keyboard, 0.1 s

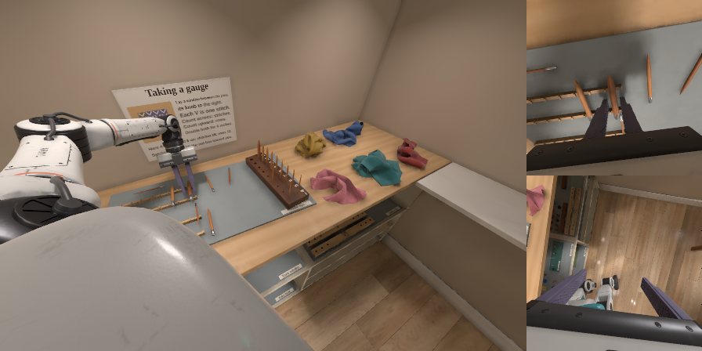R 344 214 -122, 7 99 13, 51 8 -86, 128. L -298 511 495, 14 94 -31, 92 0 40, 27. Base. Head 42 41. Camera 545, 0 66 75, 100 0 0

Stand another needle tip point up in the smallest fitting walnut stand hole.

L> x27
